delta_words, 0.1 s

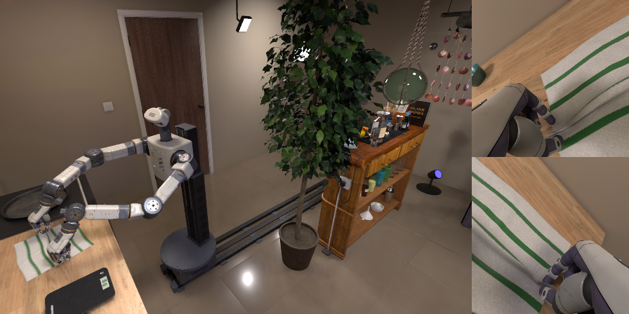R -1007 876 970, -1 100 0, -59 -1 -81, 0, tips 17 40 123, 18 55 124, 7 45 62, -10 43 56, -22 42 51. L -792 874 788, 0 100 0, 59 0 81, 8, tips 15 -30 124, 15 -63 125, 6 -43 74, -10 -40 66, -22 -39 59. Base. Camera 1801, -1 44 90, 100 2 0

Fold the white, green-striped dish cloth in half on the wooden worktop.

R down 7 tipaway 0t501516494i502485494m500500500r500500500l501500500 L left 2 down 6 near 1 tipaway 0 open 1t500500500i500500500m500500500r500500500l500500500 B500500500
